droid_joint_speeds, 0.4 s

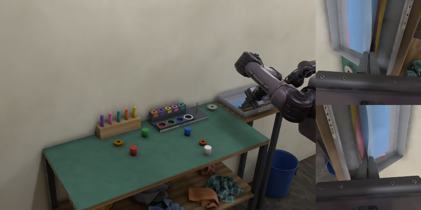R joints 103 51 -124 104 -38 -26 43, 606 -229 47, 62 3 -79, 79 4 62, 3. L joints 103 2 -121 86 -58 -24 88, 594 -18 48, 62 3 -79, -79 -5 -62, 2. Torso joints 663. Base. Camera -758 1285 1038, 76 -43 -49, -47 -88 4

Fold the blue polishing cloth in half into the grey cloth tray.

[0.01, 0.05, 0.00, 0.08, -0.01, -0.04, 0.00, 1.00, 0.01, 0.01, 0.02, 0.07, -0.04, -0.03, 0.06, 1.00, 0.000, 0.000, 0.000, 0.000]
